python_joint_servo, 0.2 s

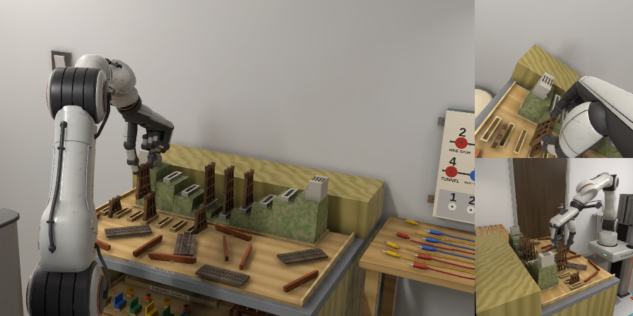R joints -29 19 83 -41 56 31, 690 285 1028, 0 1 -100, 100 -8 0, 23, tips 21 35 176, 22 95 178, 9 64 89, -14 60 80, -31 59 72. Torso joints 428. Base. Camera -714 -717 1597, 85 43 -30, 46 -89 3
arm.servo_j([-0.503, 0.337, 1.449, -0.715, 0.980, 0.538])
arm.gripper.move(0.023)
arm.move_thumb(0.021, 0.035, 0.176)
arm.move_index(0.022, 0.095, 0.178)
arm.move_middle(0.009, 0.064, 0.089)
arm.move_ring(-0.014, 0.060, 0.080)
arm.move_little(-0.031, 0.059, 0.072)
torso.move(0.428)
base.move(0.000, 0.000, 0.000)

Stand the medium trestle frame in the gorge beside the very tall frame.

arm.servo_j([-0.478, 0.342, 1.333, -0.691, 1.080, 0.411])
arm.gripper.move(0.008)
arm.move_thumb(0.023, 0.056, 0.172)
arm.move_index(0.025, 0.076, 0.173)
arm.move_ring(-0.015, 0.062, 0.079)
arm.move_little(-0.031, 0.060, 0.072)
